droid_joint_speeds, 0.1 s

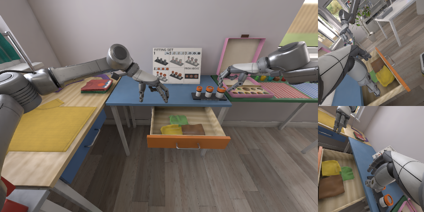R joints 121 83 -142 94 2 32 97, 663 -335 967, 17 19 -97, 63 73 25, 26, tips 15 30 134, 25 72 135, 7 71 135, -10 44 71. L joints 82 52 -70 85 -52 61 126, 595 27 934, -1 -14 -99, 9 99 -14, 104, tips 9 10 133, 26 -112 135, 7 -112 136, -11 -44 72. Torso joints 545. Base. Head 0 38. Camera 141 -1 1256, 79 0 -62, 0 -100 0

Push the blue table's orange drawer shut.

[-0.58, 0.61, 0.63, 0.78, -0.36, -0.86, 0.13, 0.84, 0.005, 0.010, 0.000, 0.000, -0.010, 0.000, 0.000, -0.010, 0.000, 0.000, 0.000, 0.000, -0.02, 0.01, 0.00, 0.00, 0.00, 0.00, -0.02, 0.00, 0.000, 0.000, 0.000, 0.000, 0.000, 0.000, 0.000, 0.000, 0.000, 0.000, 0.000, 0.000, 0.006, 0.000, 0.000, 0.00, 0.00, 0.00]
